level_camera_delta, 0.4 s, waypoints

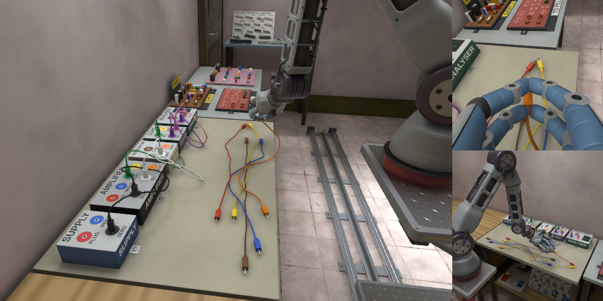R 118 392 962, -25 62 74, 97 17 18, 0, tips 18 -3 146, 18 6 147, -18 8 147, -18 -8 146. Base. Camera 514, 1 49 87, 100 -2 0

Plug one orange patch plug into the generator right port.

R404464441460533515500t500533475i500453460m500454461r500545461 B500500500
